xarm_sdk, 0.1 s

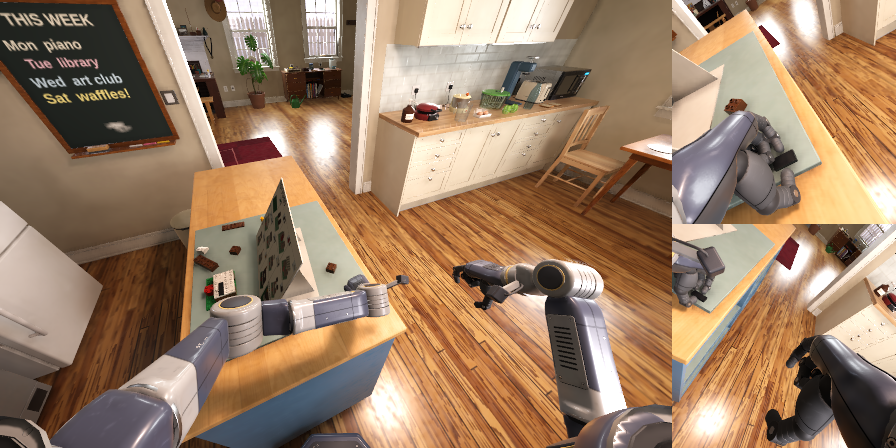R 446 -361 1015, 0 0 -100, 96 29 0, 40, tips 15 9 116, 15 84 117, 6 44 75, -10 40 66, -22 39 59. L 525 -105 868, 8 -18 -98, -92 -39 0, 13, tips 17 -27 106, 18 -66 108, 6 -43 74, -10 -41 66, -21 -39 60. Base. Camera 117 -3 1555, 75 -1 -66, -1 -100 0
right.set_servo_cartesian([446.0, -361.1, 1014.7, 179.9, -0.2, 107.1])
right.set_gripper_position(354)
right.move_thumb(15.2, 9.2, 116.4)
right.move_index(14.8, 84.3, 117.1)
right.move_middle(6.0, 43.9, 74.5)
right.move_ring(-9.6, 40.2, 65.9)
right.move_little(-21.6, 39.3, 59.5)
left.set_servo_cartesian([525.0, -105.2, 867.6, -179.8, -11.5, -67.0])
left.set_gripper_position(113)
left.move_thumb(17.4, -26.8, 106.3)
left.move_index(17.8, -65.8, 107.8)
left.move_middle(5.8, -43.4, 74.5)
left.move_ring(-9.8, -40.5, 65.8)
left.move_little(-21.3, -38.8, 59.7)
base.move(0.0, 0.0, 0.0)

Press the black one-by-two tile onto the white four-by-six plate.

right.set_servo_cartesian([446.6, -361.3, 1014.5, 180.0, -0.1, 107.1])
right.move_thumb(15.1, 9.1, 116.4)
right.move_middle(6.0, 43.9, 74.6)
right.move_little(-21.5, 39.3, 59.6)
left.set_servo_cartesian([525.6, -104.8, 866.2, -179.8, -11.4, -67.0])
left.set_gripper_position(69)
left.move_thumb(17.6, -30.0, 106.3)
left.move_index(17.8, -60.8, 107.8)
left.move_middle(5.8, -43.5, 74.7)
left.move_ring(-9.9, -40.5, 65.3)
left.move_little(-20.7, -38.8, 59.3)
